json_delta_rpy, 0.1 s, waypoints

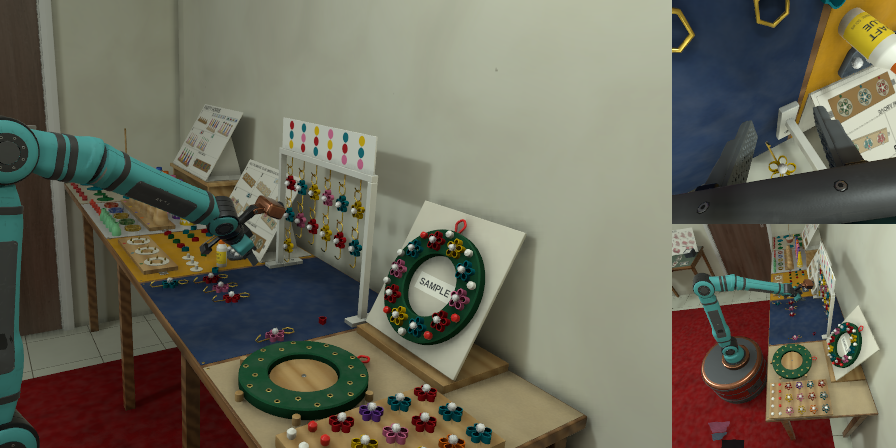R 731 266 72, 56 46 -70, -26 89 37, 56. Base. Camera 91 -1139 601, 54 80 -26, 84 -54 6

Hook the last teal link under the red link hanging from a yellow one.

{"arm": {"position": {"x": -62.3, "y": 10.6, "z": 7.7}, "rotation": {"roll": -4.8, "pitch": 26.0, "yaw": 4.9}}, "base": {"forward": 1.0, "left": -0.1, "turn_left": 0.0}}
